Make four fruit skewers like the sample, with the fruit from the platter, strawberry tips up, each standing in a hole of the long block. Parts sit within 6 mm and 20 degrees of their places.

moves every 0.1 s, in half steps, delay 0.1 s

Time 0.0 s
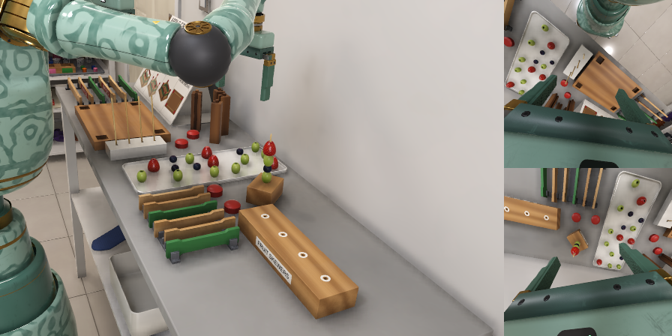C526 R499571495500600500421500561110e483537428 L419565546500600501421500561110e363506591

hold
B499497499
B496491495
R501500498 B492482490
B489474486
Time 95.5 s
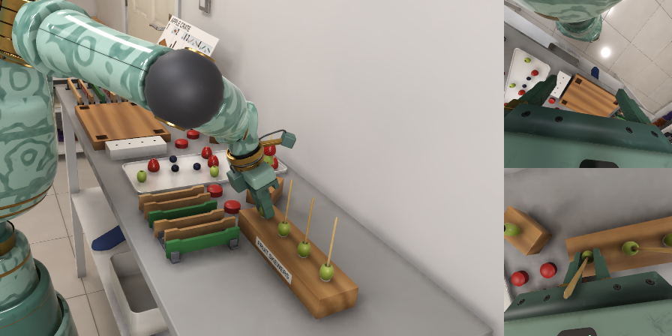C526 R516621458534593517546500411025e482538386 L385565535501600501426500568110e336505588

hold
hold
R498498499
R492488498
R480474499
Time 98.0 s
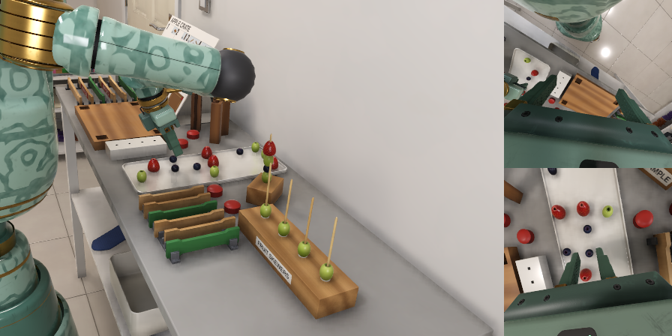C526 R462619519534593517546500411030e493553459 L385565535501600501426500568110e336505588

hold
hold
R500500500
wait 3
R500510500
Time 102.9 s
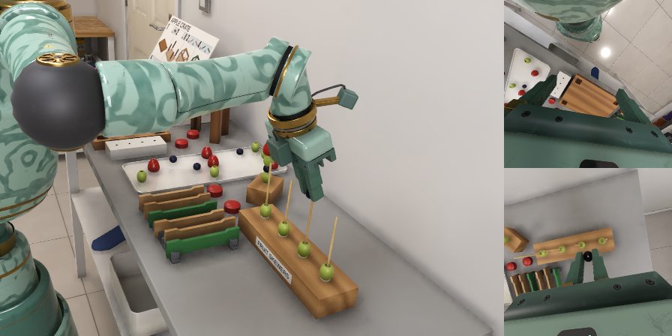C526 R531588416533593518546501411016e455537363 L385565535501600501426500568110e336505588

R508502484
R504500493
hold
R500502500
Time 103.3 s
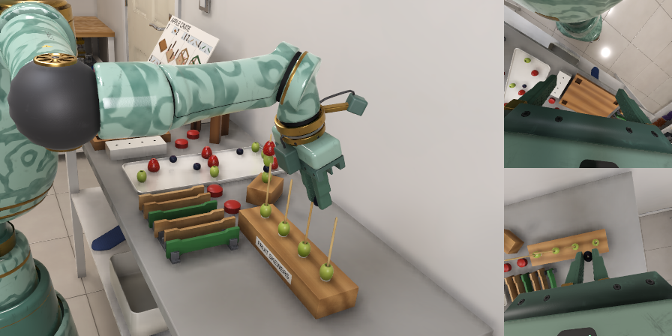C526 R533588413533593518546500411016e454537363 L385565535501600501426500568110e336505588

R500502500
R500502500
R500502500
hold
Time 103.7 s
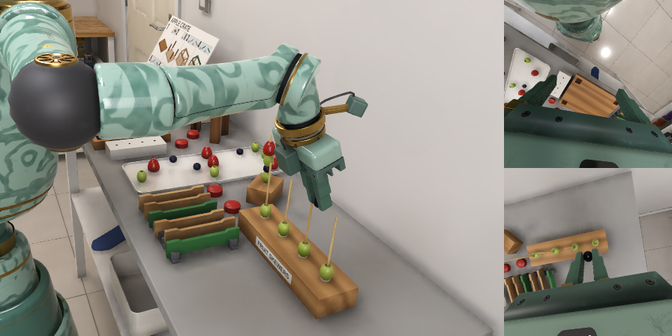C526 R533589413533593518546500411016e455537363 L385565535501600501426500568110e336505588

hold
hold
R510500498
R522502495
R530504495
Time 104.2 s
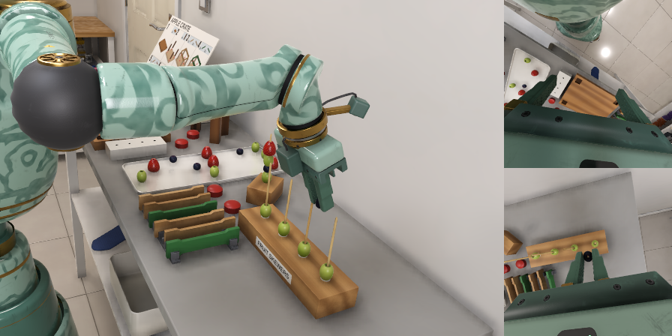C526 R535589413533593518546500411016e456537364 L384565535501600501426500568110e336505588

R528506494
R521506495
R513508497
R505510498
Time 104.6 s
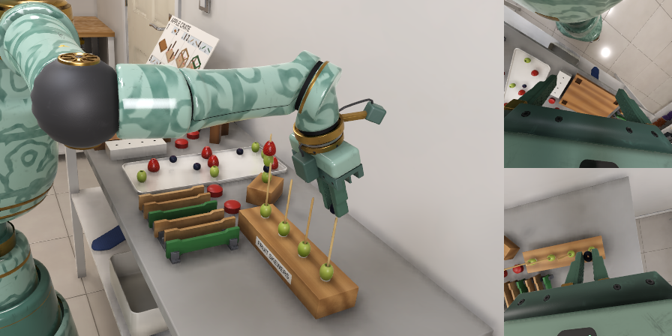C526 R540591412533593518546500411016e459537366 L385565535501600501426500568110e336505588

R501514498
R500518500
R498522499e502510501
R498528499
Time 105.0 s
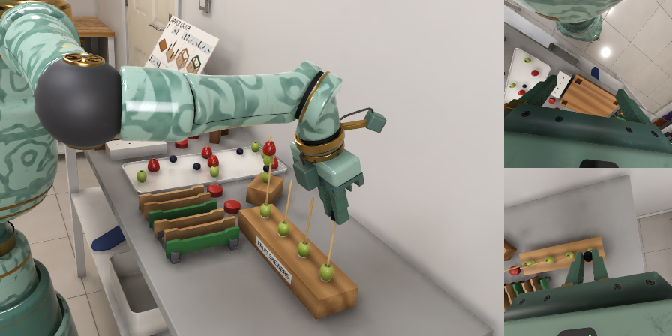C526 R540595412533593518546500411016e459538366 L385565535501600501426500568110e336505588

R500536500
R500550500
R499562502
R497564501
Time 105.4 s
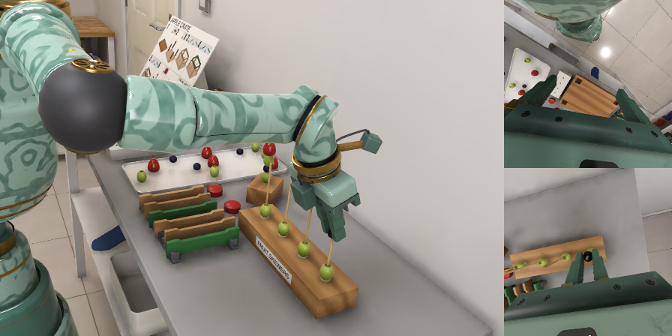C526 R540605412533593518546500411016e461539367 L385565535501600501426500568110e336505588

R498556499e511508505
R498540499e507508504
R500524500e505506503
R498510499
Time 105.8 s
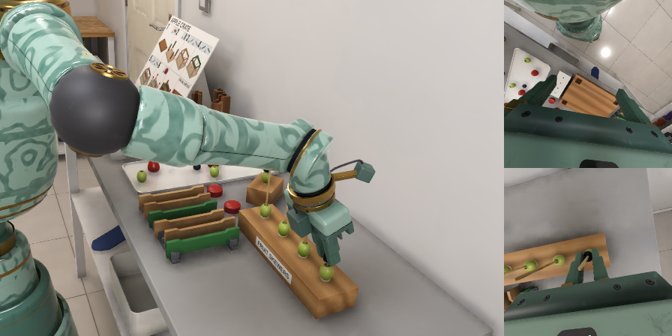C526 R540615412533593517546500411016e462540368 L385565535501600501426500568110e336505588

R498502499
hold
hold
hold
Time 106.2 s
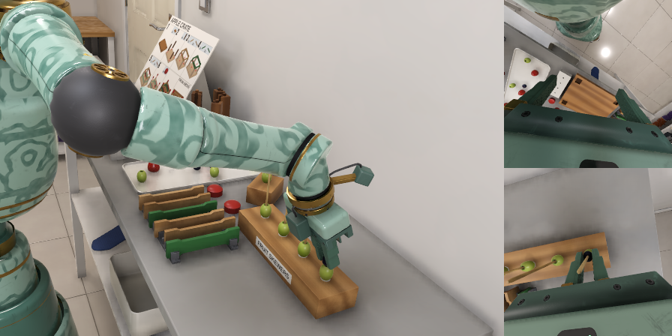C526 R540615412533593517546500411016e462540368 L385565535501600501426500568110e336505588

R500500500500500500514
hold
hold
hold
R494492499
